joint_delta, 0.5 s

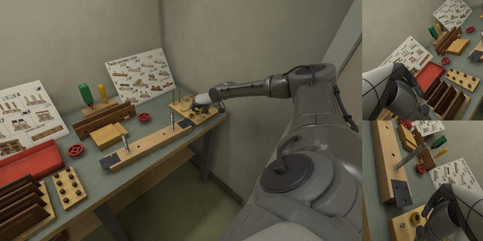R joints 39 84 -65 83 106 -17 -45, 637 -635 886, 26 -23 -94, 82 57 8, 9, tips 17 32 122, 18 69 124, 7 47 81, -11 43 71. L joints 59 78 -50 135 64 -69 55, 575 238 1118, 0 0 -100, -94 34 0, 8, tips 17 -33 123, 18 -68 123, 6 -47 80, -11 -43 71. Torso joints 770. Base. Head -41 40. Camera 120 -57 1478, 58 -50 -65, -65 -76 0

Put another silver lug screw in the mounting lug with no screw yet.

R485477507479500508485499t500500500i500500500m499500500r500500500 L499500499500499500500501t500500500i500500500m500500500r500500500 B500500500 E501500
